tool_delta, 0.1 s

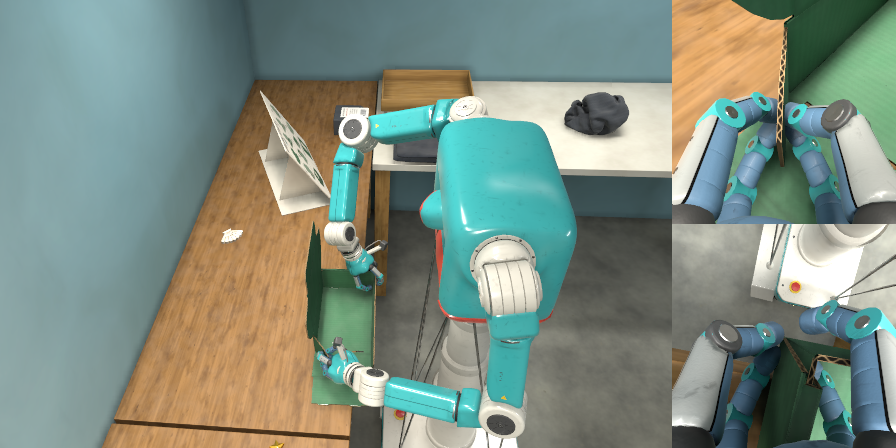R 62 1256 1123, 43 90 -4, -53 21 -82, 16, tips 0 -9 122, 23 0 121, 0 20 120, -12 0 121. L -76 1239 852, -56 42 71, 38 -63 67, 0, tips 0 5 121, 8 0 121, 0 -8 122, -7 0 122. Base. Camera 2102, -3 67 74, 100 4 0

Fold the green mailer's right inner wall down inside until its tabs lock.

R495503505504500498497t500500500i495500500m500496499r501500499 L497497500501499500500t500478482i468500472m500532471r533500468 B500500500
